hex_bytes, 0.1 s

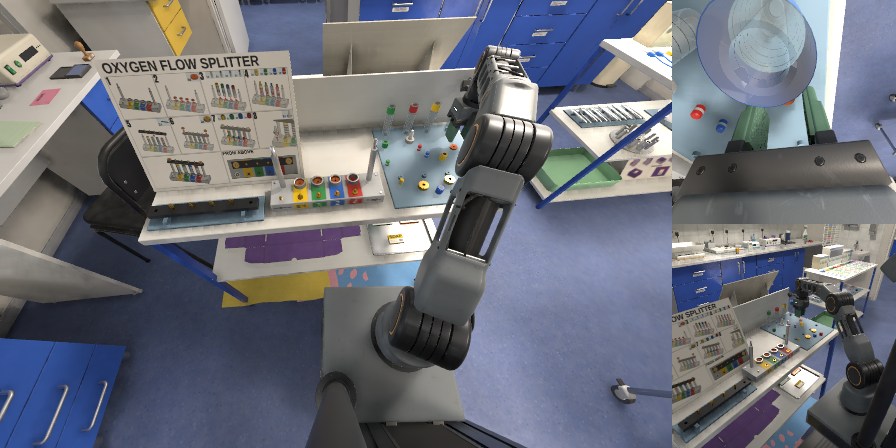R 374 446 589, 0 100 0, 99 0 11, 38. Base. Camera 495, 0 86 52, 100 0 0

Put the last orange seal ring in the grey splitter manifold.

8017FF841800800800985800800800
